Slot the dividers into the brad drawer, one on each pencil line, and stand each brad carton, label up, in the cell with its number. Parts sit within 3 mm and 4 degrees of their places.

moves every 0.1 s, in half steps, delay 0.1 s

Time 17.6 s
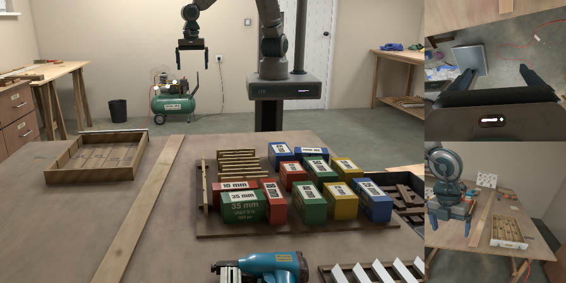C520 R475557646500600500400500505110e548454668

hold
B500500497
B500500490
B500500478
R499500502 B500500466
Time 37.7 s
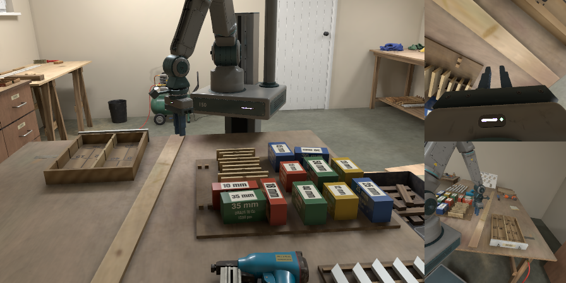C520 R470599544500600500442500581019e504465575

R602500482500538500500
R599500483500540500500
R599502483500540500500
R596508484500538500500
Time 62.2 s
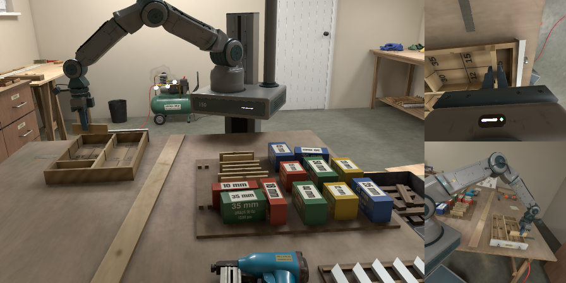C520 R373602578501600500495500600008e446496581

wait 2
R510512494501500494500
R519522487502500487500
R516522490
R506512496
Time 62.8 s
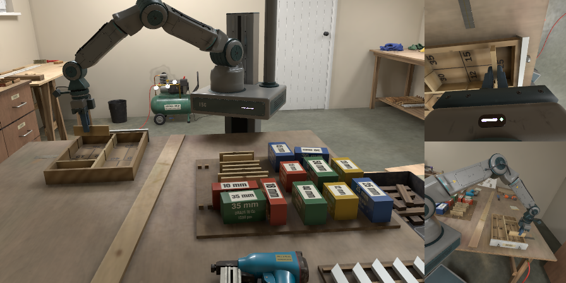C520 R375605577506600500496500600008e446498581

R502506501
R500506500
R502506501
hold
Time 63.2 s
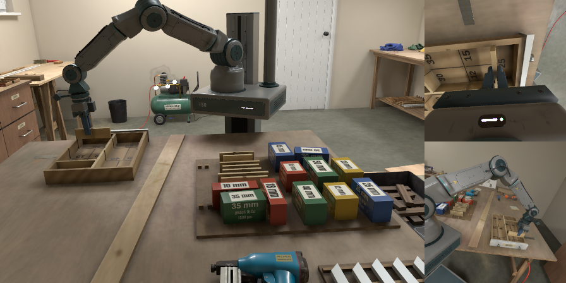C520 R376607576507600500495500600008e445499580

R499502502
R496502500
R496502498
R500500496
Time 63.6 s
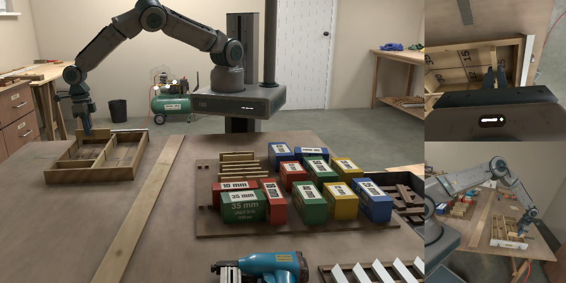C520 R376608576507600500495500600008e445500580

R502502496
R503502499
R502502501
R499502502
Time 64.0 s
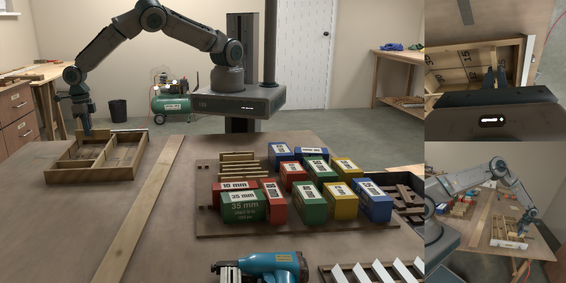C520 R376608576507600500496500600008e445500580

hold
R500502500
R501508498
R500512500
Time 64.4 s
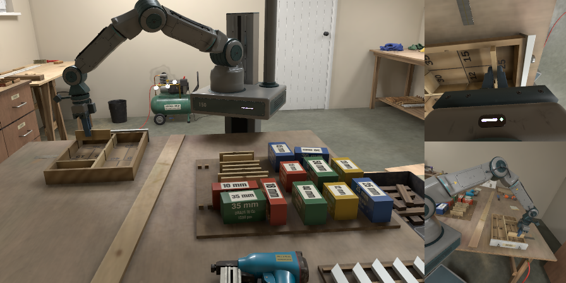C520 R376608576507600500495500600008e445500580

R500510500
hold
hold
hold
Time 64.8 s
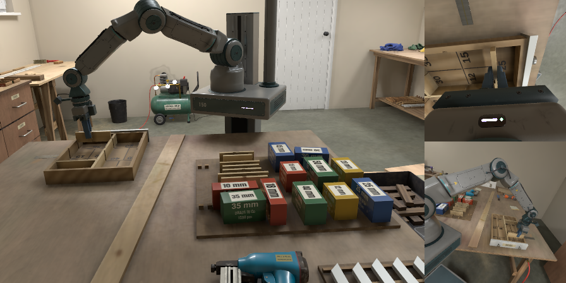C520 R376610576507600500495500600008e444501580

R500512500
R500524500
R500532500
R498530499
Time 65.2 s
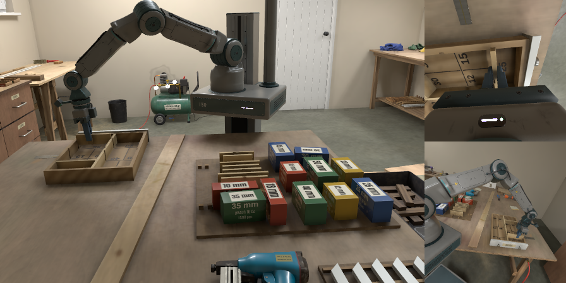C520 R376613576507600500495500600008e444503580

R498522499500500500500
R500514500500500500511
hold
hold
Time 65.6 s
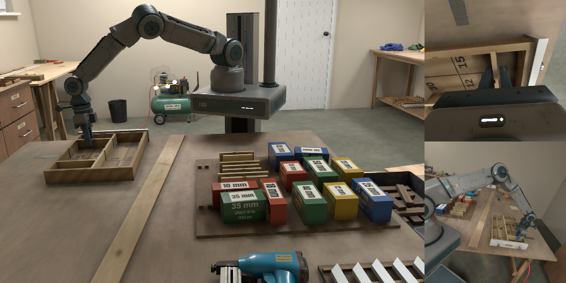C520 R376618576507600500495500600019e442506580

hold
R500498500
R500484500
R501466498
R505436498
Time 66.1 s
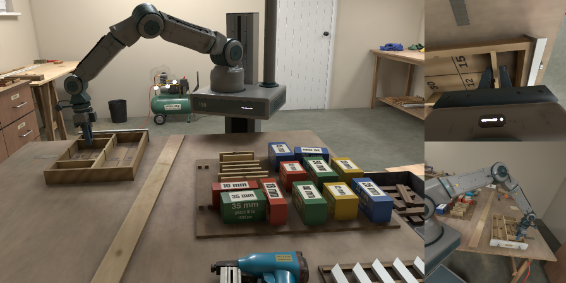C520 R376615576507600500495500600019e442505580

R515418496
R547426485
R583454471
R605478462e576440472
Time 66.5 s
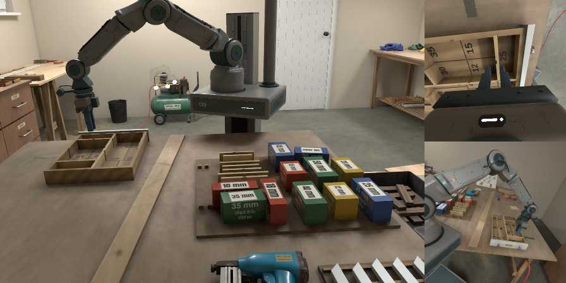C520 R383601574507600500496500600019e449494580

R609490461501500503500e577448473
R609496463e575454478
R609498463e570458483
R609500463e570464485
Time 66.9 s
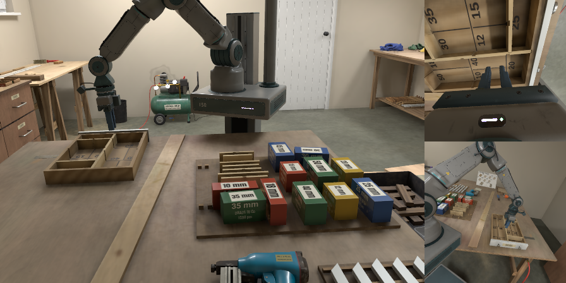C520 R405599566505600500496500600019e465482575

R609500461500500500500
R609500461
R609498461501498503500
R609500463
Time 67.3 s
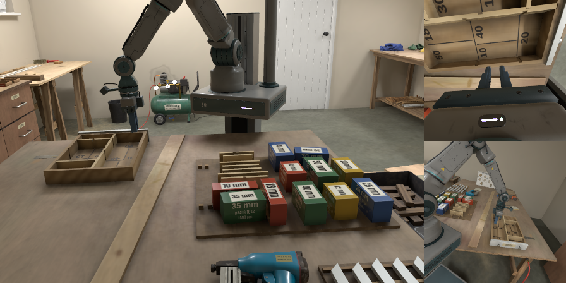C520 R428599558504600500496500600019e479475573

R609500463
R607500462500500500500
R608500461499500502500
R609500461
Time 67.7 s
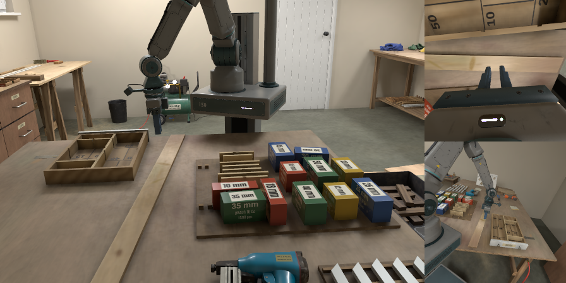C520 R451599550503600500495500600019e494470572

R609500463e577492497
R609500463e580494496
R609500463501500503500e578496500
R609500463e576498503
